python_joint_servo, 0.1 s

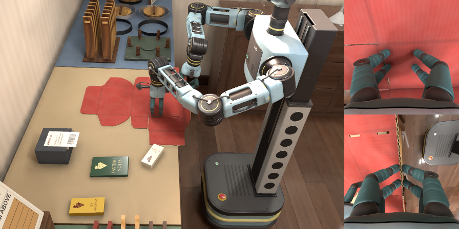R joints 86 26 -90 118 77 -91 -85, 381 -29 881, 16 0 -99, -99 5 -16, 0, tips 18 -10 128, 19 6 127, -19 8 127, -19 -7 127. L joints 70 21 -73 82 70 -96 144, 511 69 837, 0 0 -100, -5 -100 0, 45, tips 19 31 131, 19 -30 131, -19 -32 131, -19 31 131. Torso joints 629. Base. Camera 518 1216 1803, -5 -75 -66, -100 2 5
right.servo_j([1.504, 0.462, -1.569, 2.066, 1.343, -1.583, -1.492])
right.gripper.move(0.000)
right.move_thumb(0.018, -0.010, 0.128)
right.move_index(0.019, 0.006, 0.127)
right.move_middle(-0.019, 0.008, 0.127)
right.move_ring(-0.019, -0.007, 0.127)
left.servo_j([1.216, 0.365, -1.267, 1.425, 1.216, -1.682, 2.509])
left.gripper.move(0.045)
left.move_thumb(0.019, 0.031, 0.131)
left.move_index(0.019, -0.030, 0.131)
left.move_middle(-0.019, -0.032, 0.131)
left.move_ring(-0.019, 0.031, 0.131)
torso.move(0.629)
base.move(0.000, 0.000, 0.000)

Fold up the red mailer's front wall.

right.servo_j([1.496, 0.463, -1.569, 2.067, 1.354, -1.582, -1.492])
right.move_thumb(0.018, -0.003, 0.126)
right.move_index(0.019, -0.004, 0.123)
right.move_middle(-0.019, -0.003, 0.123)
right.move_ring(-0.019, 0.005, 0.122)
left.servo_j([1.209, 0.365, -1.273, 1.419, 1.208, -1.668, 2.502])
left.gripper.move(0.047)
left.move_index(0.019, -0.031, 0.132)
left.move_middle(-0.019, -0.032, 0.132)
left.move_ring(-0.019, 0.032, 0.132)
